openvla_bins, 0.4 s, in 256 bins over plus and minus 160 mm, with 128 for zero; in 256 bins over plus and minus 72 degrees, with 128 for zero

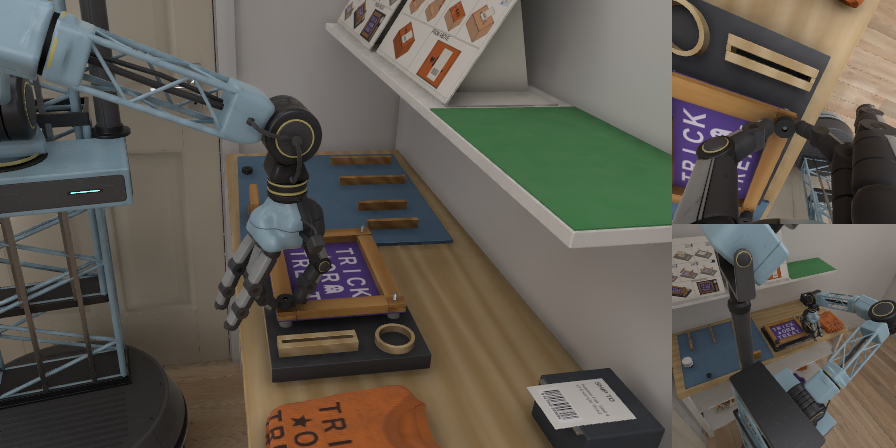R -80 114 957, -4 89 45, -88 17 -43, 27, tips 0 -25 176, 30 102 174, 0 25 178, -30 98 175. Base. Camera 621, 4 -89 -45

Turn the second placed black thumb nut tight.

128 128 128 128 128 128 60 128 125 128 128 138 121 128 130 128 128 138 121 128 128 128
